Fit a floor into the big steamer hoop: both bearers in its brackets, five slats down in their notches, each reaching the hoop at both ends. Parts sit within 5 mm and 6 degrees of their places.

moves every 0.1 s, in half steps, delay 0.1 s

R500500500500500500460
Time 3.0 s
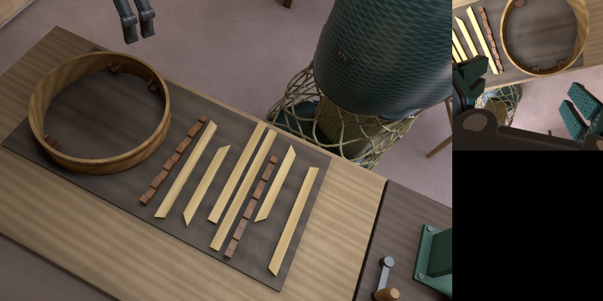C562 R466614370501600500445500584112e507536481

R505512488500498500460
R511532472500494500460
R516556454500486500460
R522576438500478500460e471522444
R527586428500474500463e467528435
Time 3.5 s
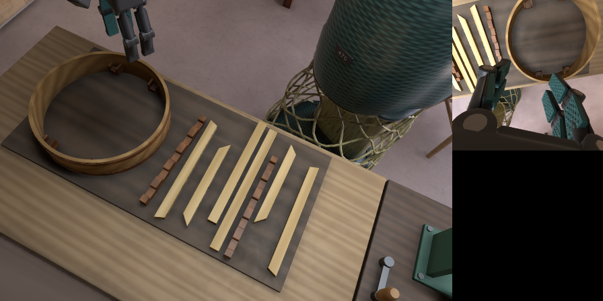C562 R468623363501600501439500579057e505537476

R529590425500474500500e470532430
R527590426498474501500e471534427
R527588426498474501500e473536427
R527588428498474501500e474540424
R529590425498472501500e476544422
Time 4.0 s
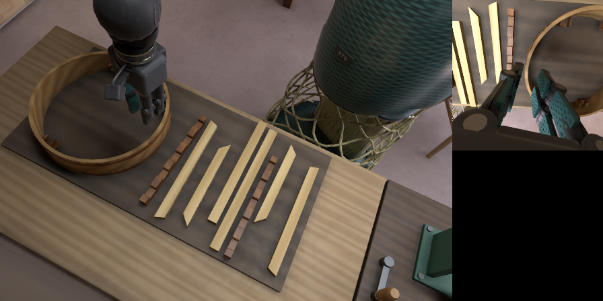C562 R476647343500600501421500562025e497546455

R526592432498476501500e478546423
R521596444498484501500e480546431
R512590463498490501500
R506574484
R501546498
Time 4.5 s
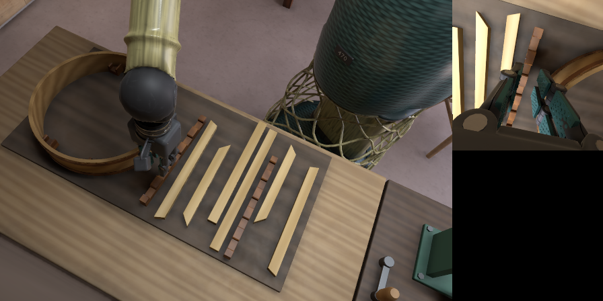C562 R481673328501600501412500548025e492558435

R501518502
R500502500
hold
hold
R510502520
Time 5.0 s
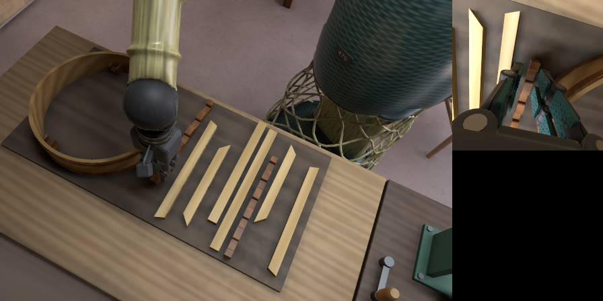C562 R481677328500600500412500548025e491560433

R522504541e500486535
R529504556
R531504564
R531506564
R530512560e500486544
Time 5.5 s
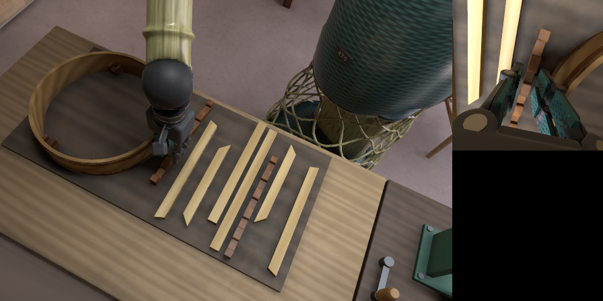C562 R488678342500600500412500548025e492556442

R520524540e493500525
R510536520501500498500e492508500
R504534505
R502526499
R500514500
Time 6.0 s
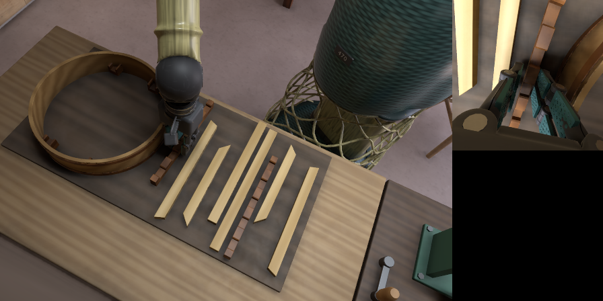C562 R491685349501600500412501548025e491555446

hold
hold
R502498499500500500475
hold
hold
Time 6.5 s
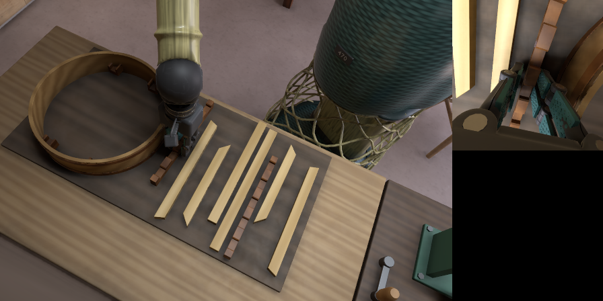C562 R491687349501600500412501548020e490556445

hold
R500500500
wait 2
R500470500
R500436500e513476530
R496404501e516470543
R483394507e517470551
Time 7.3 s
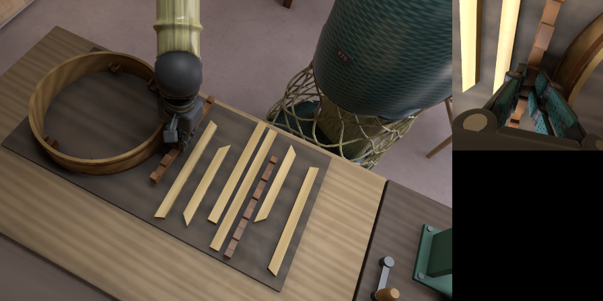C562 R491677349501600500412501548016e493551451

R445426520500498500500e497492555
R405466533e476518553
R382496540502498499500e466532547
R379506541e467536538
R382506540501498502500e471536535
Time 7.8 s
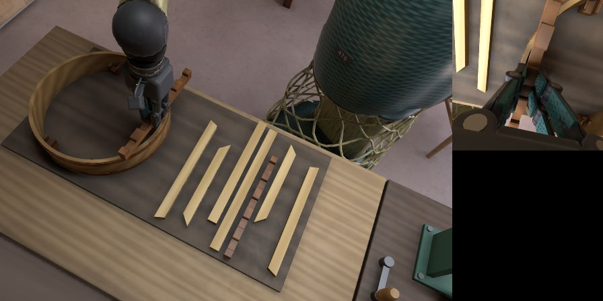C562 R473664355501600500412501547016e489553463

R383506542501496502500e472536533
R381506542e472538527
R385506541501498502500e475536522
R405506533501498502500e479530514
R430504524
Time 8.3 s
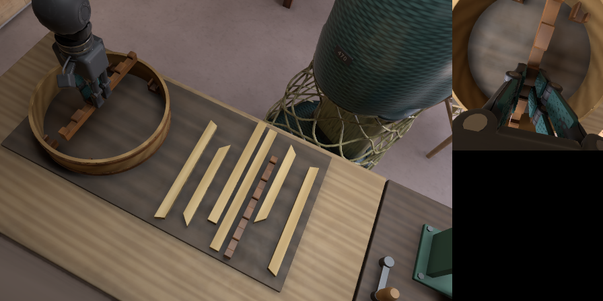C562 R440666366502600500411501545016e481564471

R462502513
R488500503
hold
hold
hold
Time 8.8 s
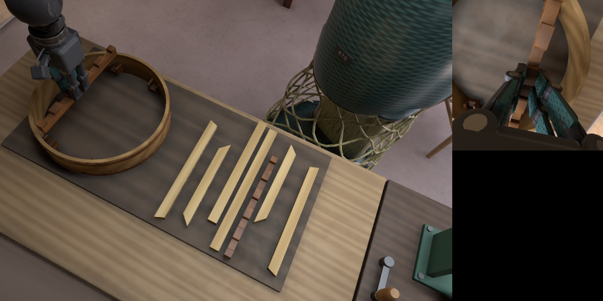C562 R430666370501600500410501544016e479567472

R498518501
R496538501499500498500
R492546502
R491544505
R495532504e488520501
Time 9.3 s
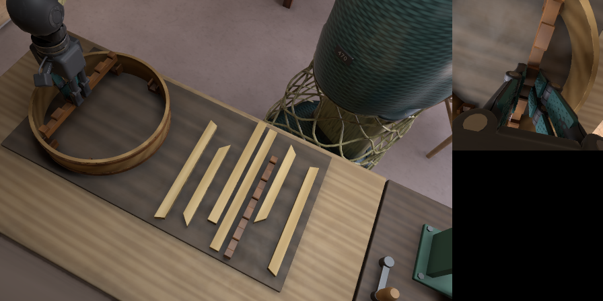C562 R429673370502600500410501544016e477570471

R500524500
R500522500
R500520500
R502512499
hold
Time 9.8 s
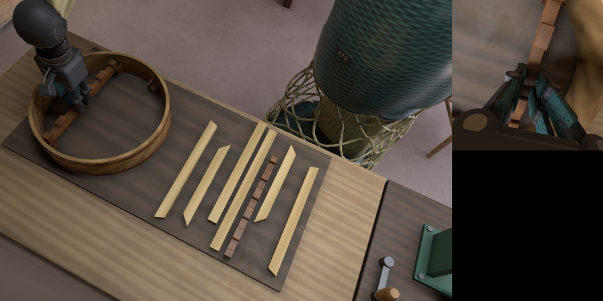C562 R429681370502600500410501544016e475574470

hold
R500500500500500500510
R500500500500500500509
hold
hold
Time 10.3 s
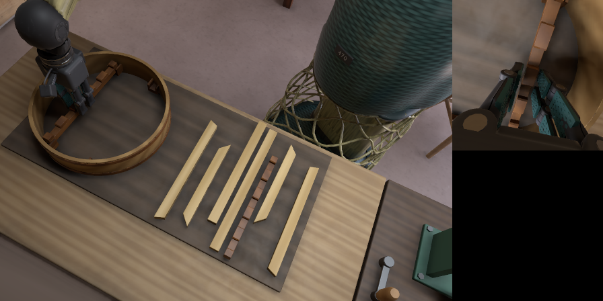C562 R429681371501600500410501544025e475574470

R502496499
R504472499
R509446495500500500497
R532430481e520468503
R559432467
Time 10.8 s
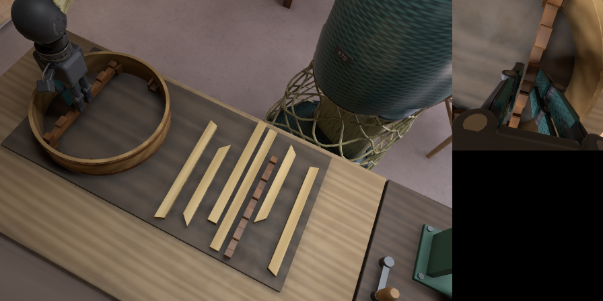C562 R429675370501600500410501544022e476571471

R582456452
R597484445e521468465
R602502442e519476457
R602506442e520476453
R604502441e523476450
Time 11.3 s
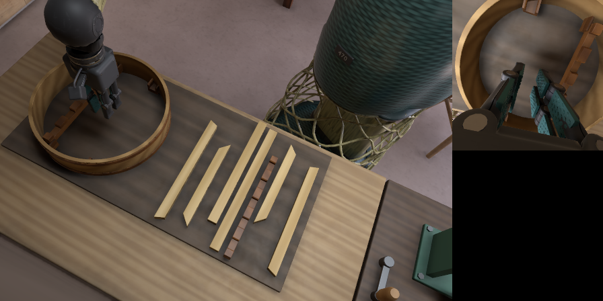C562 R452666358501600500410501544022e483561464

R603502439e524476447
R604504441e525480443
R604506441e527482440
R602508442e528484438
R602510442e531486433
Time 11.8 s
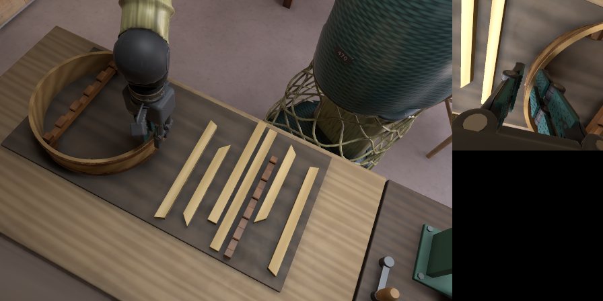C562 R480667342501600500410501544022e491554448

R600514442e532488431
R602518442e534492428
R602520442e535496427
R600520442e539498426
R598520443e541498426
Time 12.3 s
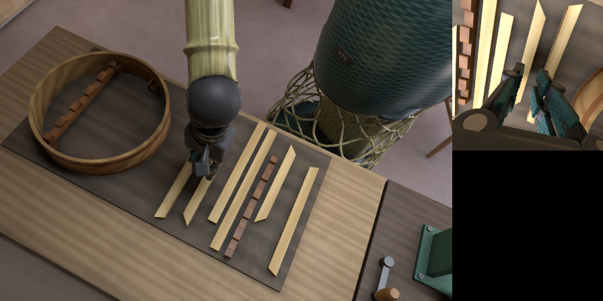C562 R509672326501600501410500544022e501551429

R595518446500498500500e542502428
R581516454e535504442
R560512468e526504459
R531506485e513502480
R509502495e503500495
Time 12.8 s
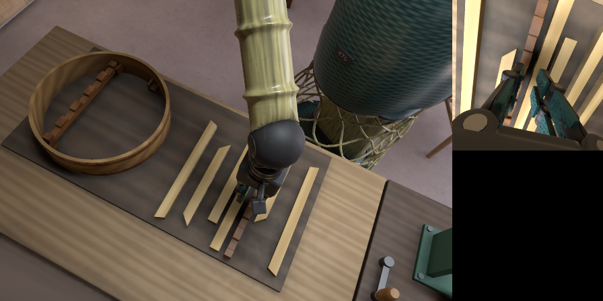C562 R533677313501600501410500543022e512551410

Re497500503
hold
R500502500
R498516501
R498532501500502500500
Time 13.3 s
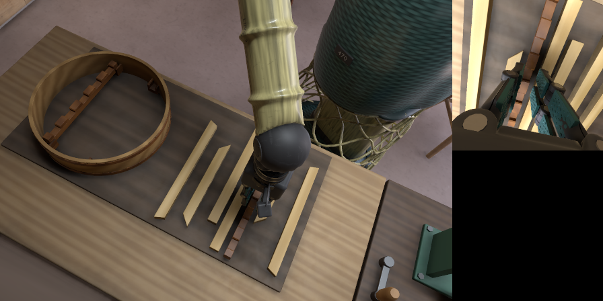C562 R533677313501600501410501543022e512551410

R500534500
R502526499
R500514500
hold
R500500500
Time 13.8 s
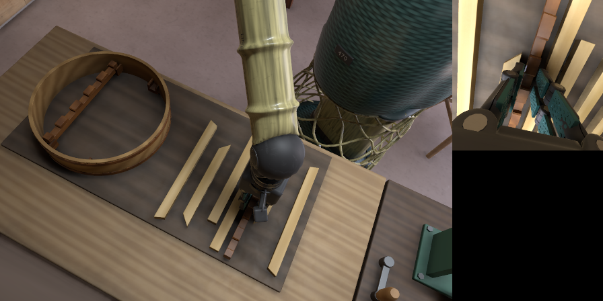C562 R533684313501600501410500544022e512554407

R502500501498500501478
hold
hold
hold
hold
hold
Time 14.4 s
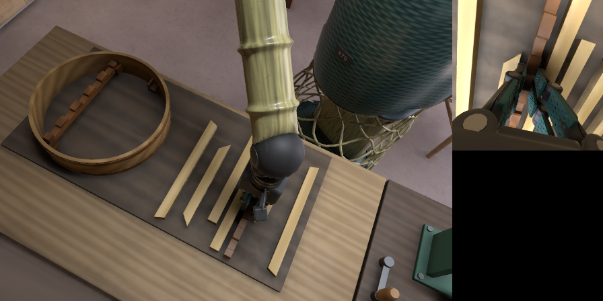C562 R533684313501600500410501544016e512554407

R498470501e498492513
R494442502e498482530
R475420515e491472550
R455414532e482472569
R430426547e471478579
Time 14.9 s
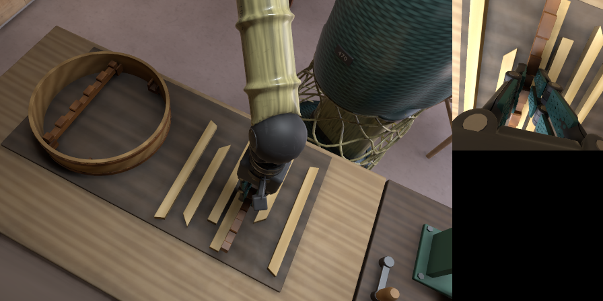C562 R529671315500600500410501544016e511550414

R414450556e463490581
R405474560e460500578
R400490564e459508574
R400498564e460512570
R400504564e461516567
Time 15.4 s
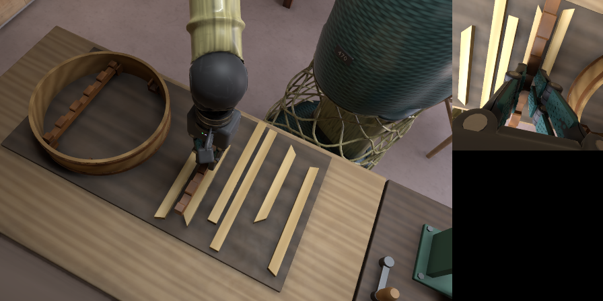C562 R504661331501600499410501544016e501548436

R400506564e465518566
R400504564e467520566
R400504564e470522563
R402504563e471522560
R402506563e473524558
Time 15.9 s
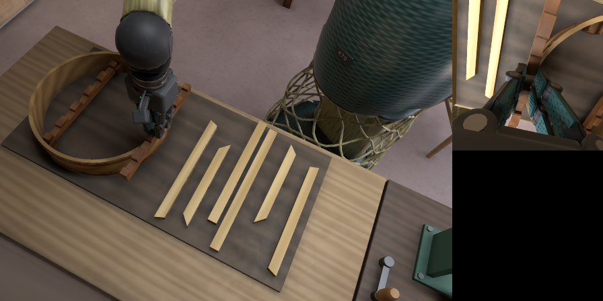C562 R476663348501600499410501544016e490553455

R405504560e476524553
R421504552e482520540
R443502535e489514528
R472500518e494508514
R493498504
